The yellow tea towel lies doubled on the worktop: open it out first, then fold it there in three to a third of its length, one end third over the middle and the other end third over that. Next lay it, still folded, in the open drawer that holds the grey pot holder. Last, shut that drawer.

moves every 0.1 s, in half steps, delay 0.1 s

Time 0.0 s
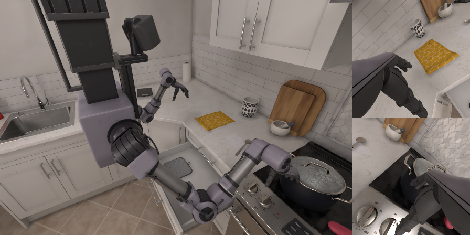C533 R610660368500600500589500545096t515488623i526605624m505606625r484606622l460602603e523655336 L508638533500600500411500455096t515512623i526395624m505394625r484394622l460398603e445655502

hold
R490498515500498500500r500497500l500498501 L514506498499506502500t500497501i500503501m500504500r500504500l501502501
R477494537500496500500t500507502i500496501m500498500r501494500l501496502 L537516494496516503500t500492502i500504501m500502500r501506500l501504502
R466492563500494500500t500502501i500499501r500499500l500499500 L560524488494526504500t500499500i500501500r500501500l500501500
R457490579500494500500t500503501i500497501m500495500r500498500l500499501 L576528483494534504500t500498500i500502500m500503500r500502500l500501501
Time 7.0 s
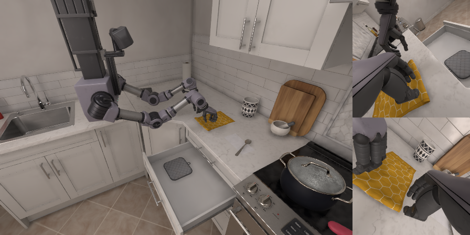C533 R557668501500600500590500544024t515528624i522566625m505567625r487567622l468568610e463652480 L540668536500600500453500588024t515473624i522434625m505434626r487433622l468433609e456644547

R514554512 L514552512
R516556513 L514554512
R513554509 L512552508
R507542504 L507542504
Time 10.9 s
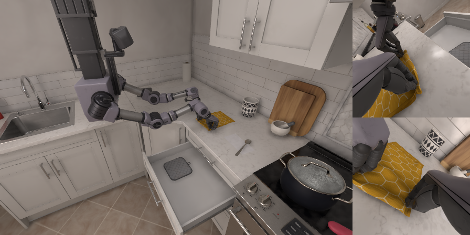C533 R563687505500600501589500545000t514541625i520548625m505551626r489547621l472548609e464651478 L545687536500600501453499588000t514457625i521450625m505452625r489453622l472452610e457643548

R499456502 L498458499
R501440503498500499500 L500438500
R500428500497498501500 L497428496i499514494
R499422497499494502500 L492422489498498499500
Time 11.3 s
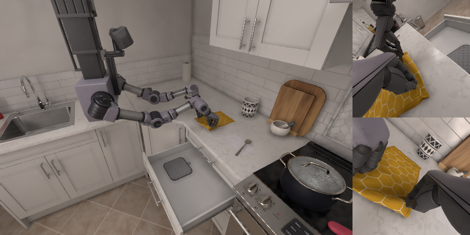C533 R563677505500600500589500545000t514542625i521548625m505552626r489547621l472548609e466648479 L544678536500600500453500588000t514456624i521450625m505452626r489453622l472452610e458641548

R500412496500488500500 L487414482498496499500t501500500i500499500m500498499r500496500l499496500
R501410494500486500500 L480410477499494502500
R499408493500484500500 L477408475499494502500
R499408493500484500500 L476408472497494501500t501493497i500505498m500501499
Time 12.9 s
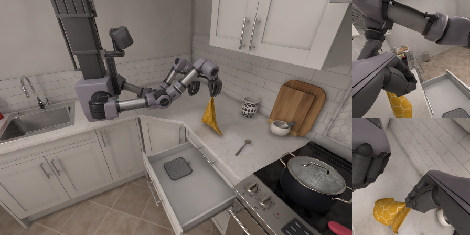C533 R559617501500600499550501587000t514542625i521548625m505552626r489547621l472548609e480608471 L524618507490590458453533582000t514457624i521448626m505450625r489449622l471448610e459635541

hold
hold
hold
hold
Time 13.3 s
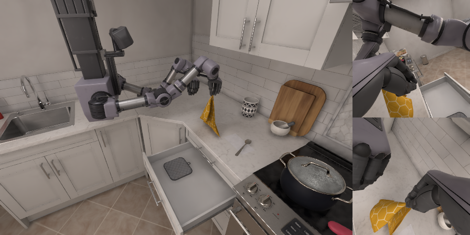C533 R558616501500600499547501588000t514542625i521548625m505552626r489547621l472548609e480606471 L523616506490589456455535582000t514457624i521448626m505450625r489449622l471448610e459635541

L500500500
hold
hold
hold
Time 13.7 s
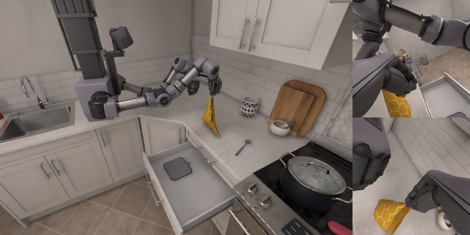C533 R559616501500600499547501588000t514542625i521548625m505552626r489547621l472548609e480607471 L523616506490589456455535582000t514457624i521448626m505450625r489449622l471448610e459635541

hold
hold
hold
Lt500497499
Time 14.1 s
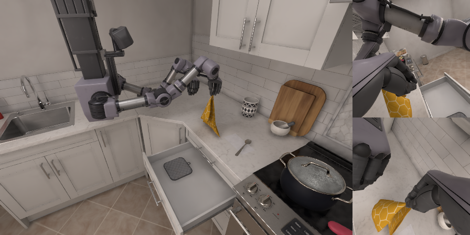C533 R559616501500600499547501588000t514542625i521548625m505552626r489547621l472548609e480607471 L523616506490589456455535582000t514457624i521448626m505450625r489449622l471448610e459635541

hold
hold
Li500502500
hold
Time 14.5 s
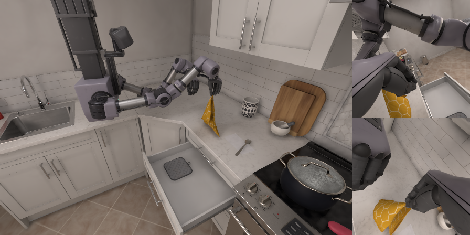C533 R559616501500600499547501588000t514542625i521548625m505552626r489547621l472548609e480607471 L523616506490589456455535582000t514458624i521448626m505450625r489449622l471448610e459635541

Li500502499
hold
hold
hold
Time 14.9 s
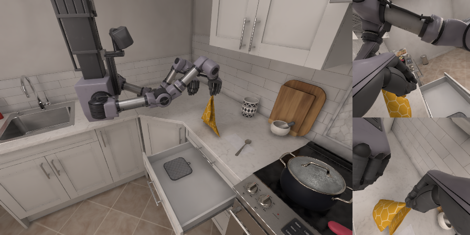C533 R559616501500600499547501588000t514542625i521548625m505552626r489547621l472548609e480607471 L523616506490589456455535582000t514458624i521448626m505450625r489449622l471448610e459635541

hold
hold
R502484501505506498500 L504506509503502490500t500498499i500501500m500499500
R503470504511512496500 L506512519507506481500t500500499i500499500m500498500r500499500l500498500
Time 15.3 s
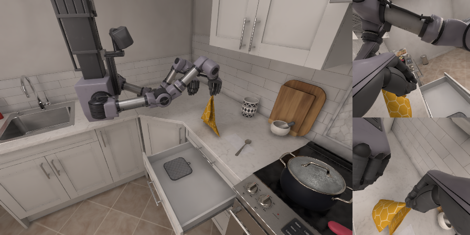C533 R559616501500600499548500588000t514542625i521548625m505552626r489547621l472548609e480607471 L523617506490589456455535582000t514458624i521448626m505450625r489449622l471448610e459635541

R506462505515518497500 L509516527513508475500t500507500i501495500m500494500r499494500l499495500
R508466506517522497500 L510516530514510471500t500505500i500497500m500496500r500497500l499497500
R508474506517528497500 L511516528513510471500t500506501i500495500m500495500r500495500l499495500
R506488505513534500500 L510516525512508472500
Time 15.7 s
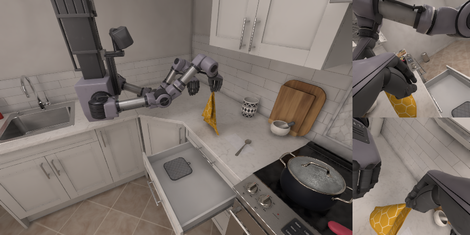C533 R560609503503600509557491581000t514542625i521548625m505552626r489547621l472548609e480608470 L525619511503593463466535587002t514462623i521444626m505445625r489445622l470444609e459637542

R505494507513536502500 L508516524513508475500t500505500i501494500m500494500r499494500l499494500
R505496507513536502500 L510516525513508475500t500502500i500498500m500497500r500497500l499498500
R506496505513536502500 L511516523513508475500t501504500i500496500m500495500r500495500l499496500
R506498505512536504500 L509516522513506475500t501502500i500498500m500498500r500498500
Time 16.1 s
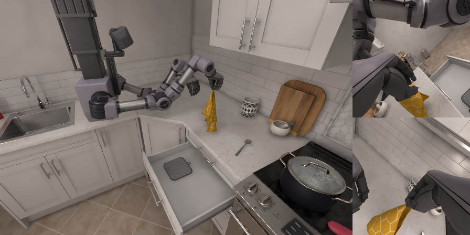C533 R561607504506598517576484563000t514542625i521548625m505552626r489547621l472548609e479614473 L528623517519594471478533592012t514467624i522439626m505440625r488440622l469439609e458639543

R507498508512536504500 L510518521512508472500t501505500i500496499m500495500r500495500l499495500
R507498508513534505500 L511518519512508472500t500502500i500499499m500498500r500498500l500498500
R505500507512534506500 L512518515514508473500t500504500i500496500m500496500r500496500l499496500
R508500506512536506500 L513518514514508471500t500502500m500498500l500498500
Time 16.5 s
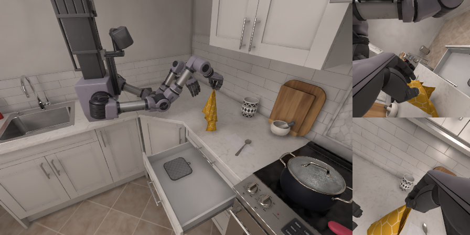C533 R563606506508597525590482540000t514542625i521548625m505552626r489547621l472548609e478618476 L531626522535591477489529595020t515471624i522436625m505436625r488435622l468435609e457642543

R508502506514536507500 L514520512514510471500t500505500i500495500m500495500r500495500l499495500
R507500508514534507500 L513520514513510471500t500502500i500498500m500498500r500498500l500498500
R507500508513534509500 L513520514513508471500t500505500i500496500m500496500r500496500l499496500
R507500508513534509500 L513520514514508471500t500502500i500498500m500498500r500498500l500498500
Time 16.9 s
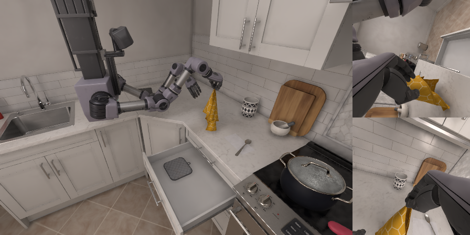C533 R564606508511594532598484515000t514542625i521548625m505552626r489547621l472548609e476619480 L534630524552584482500520598028t515475624i522432625m505431625r487431622l467430610e455646542

R507500508512534506500 L512520511514510471500t500505500i500495500m500495500r500495500l499495500
R507500508512534506500 L512520511513510471500
R507502508513534509500 L514520507512508472500
R505502507514534512500 L513518505513506475500
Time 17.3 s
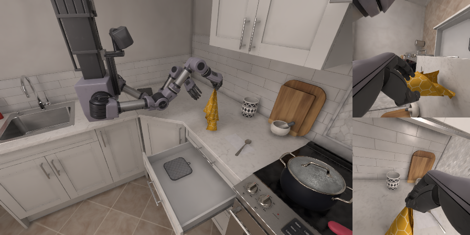C533 R566606510514591539599491486000t514542625i521549625m505552626r489547621l472548609e474618484 L538634528569571486511508599038t515479624i523426625m505426625r487426622l466425610e451652541

R508500506515532514500 L514518503513508475500
R508500506515532514500 L513518502510508476500
R508500506513532514500 L515518501510508476500
R507502508514532512500 L515518501513506475500
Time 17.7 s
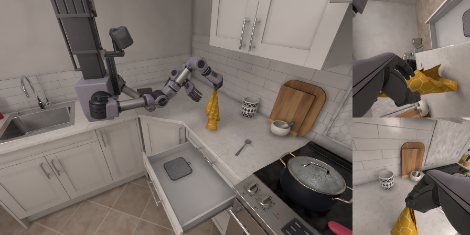C533 R568606511515588544594501465000t514542625i521549625m505552626r489547621l472548609e474614485 L541637528579560487516499599039t515480624i523426625m505426625r487426622l466425610e449654540

R507500508514532512500 L515520501513508475500
R505500507514530512500 L513518502510508476500
R505498507512526511500 L512516504508506479500
R504500505509520509500 L508510502507504486500
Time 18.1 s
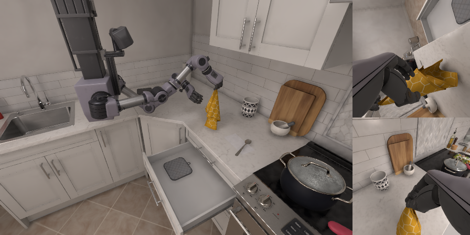C533 R569606513519585550581515444000t514542625i521549625m505552626r489547621l472548609e474607486 L545641528589544487521487597039t515480624i523426625m505426625r487426622l466425610e446659539

L504504500504502493500
R500500500
hold
hold
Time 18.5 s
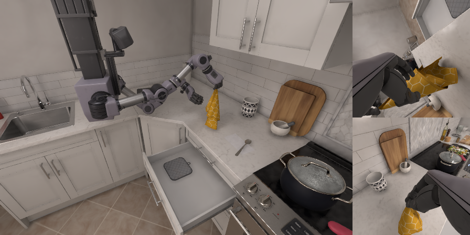C533 R570606514519584551577519439000t514542625i521549625m505552626r489547621l472548609e474606486 L546641528591540487521483596039t515480624i523426625m505426625r487426622l466425610e446659539

hold
hold
hold
hold
